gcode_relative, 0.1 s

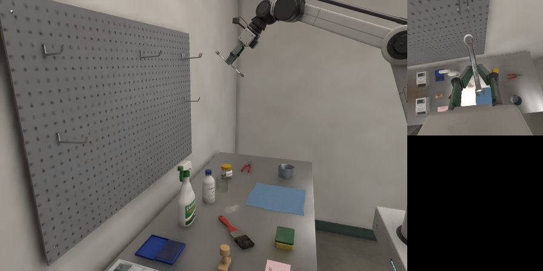R 778 -270 1505, 64 -2 -77, -1 -100 1, 13. Camera 448 927 1500, 34 -90 -26, -94 -35 -1

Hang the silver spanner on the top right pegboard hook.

G91 G1 X2.3 Y1.5 Z0.0 A0.1 B-0.5 C0.5 S0.0
